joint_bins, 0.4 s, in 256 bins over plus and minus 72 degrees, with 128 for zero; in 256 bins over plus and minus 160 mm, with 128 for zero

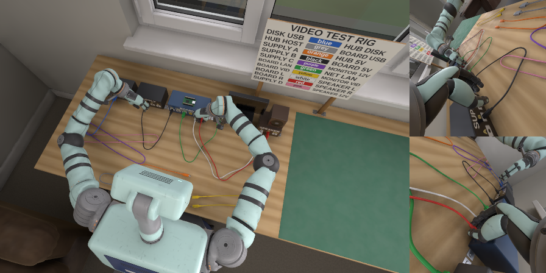R joints 104 40 -76 68 -82 68 108, 635 3 792, 8 1 -100, -8 100 0, 4, tips 15 30 105, 21 46 106, 6 48 105. L joints 71 65 -24 81 143 -113 -25, 594 279 851, 6 0 -100, 2 100 0, 20, tips 13 -23 105, 20 -56 105, 5 -56 106. Torso joints 90. Base. Camera 169 -156 1792, 36 11 -93, 27 -96 -1

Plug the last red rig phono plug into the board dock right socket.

128 130 128 133 127 127 131 0 128 128 128 128 128 128 128 128 128 128 128 128 129 128 128 128 66 128 128 128 128 128 128 128 128 128 128 128 128 128
